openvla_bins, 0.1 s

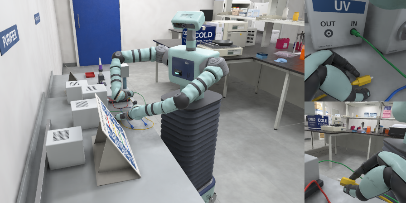R -169 -30 1727, -14 34 93, 88 -39 28, 2, tips 13 29 104, 14 51 105, 6 37 54. L -211 113 1578, -16 29 94, 98 -11 19, 16, tips 13 -19 104, 13 -59 105, 5 -37 62. Base. Camera 1582, 1 -92 -39

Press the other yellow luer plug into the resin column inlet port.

128 128 128 128 128 128 0 128 128 128 128 128 128 128 128 128 128 128 128 128 128 128 37 128 126 128 128 130 128 128 128 128 128 128 128
